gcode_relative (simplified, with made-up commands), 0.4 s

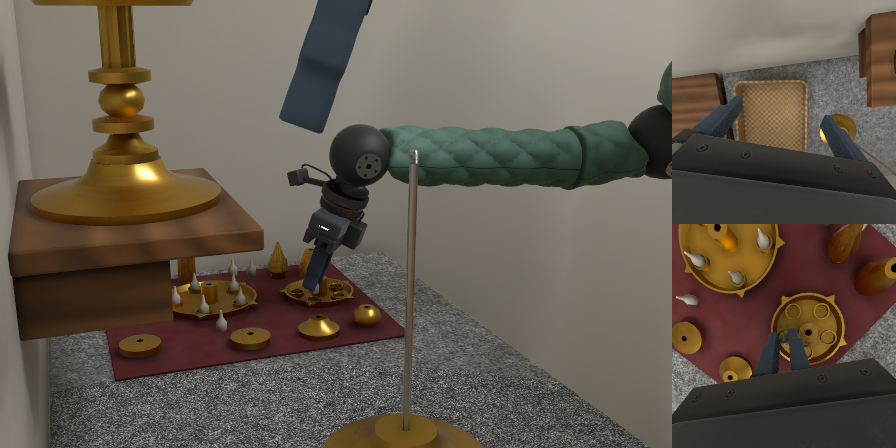R 679 -535 805, 30 -17 -94, -51 -86 0, 14. L 803 141 1155, 35 5 -93, -19 -97 -13, 110. Base. Camera 876 545 1205, -20 -94 -27, -98 21 0

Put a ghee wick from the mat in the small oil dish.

T1 G91 G1 X0.5 Y2.6 Z-11.5 A0.0 B0.0 C0.0 S12.4
